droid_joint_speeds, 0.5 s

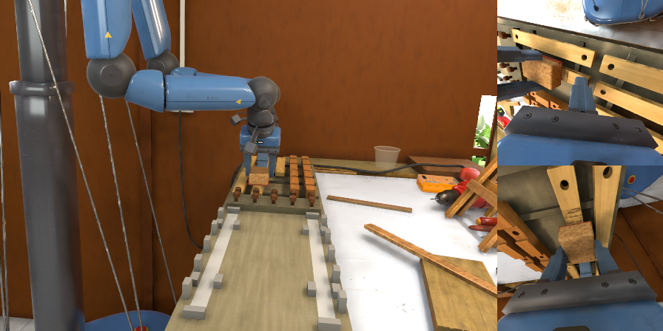R joints -8 -6 96 24 -82 -71, 418 -77 80, 10 41 -90, -98 22 0, 50. L joints -15 7 79 28 -85 0, 438 11 65, -10 -45 -89, 20 86 -46, 0. Torso joints 815. Base. Camera 241 -1128 349, 13 96 -24, 99 -13 4

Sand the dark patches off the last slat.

[-0.11, 0.04, -0.05, -0.02, 0.04, 0.11, 0.58, 0.01, 0.00, -0.01, 0.00, 0.00, -0.01, 1.00, 0.000, 0.000, 0.000, 0.000]
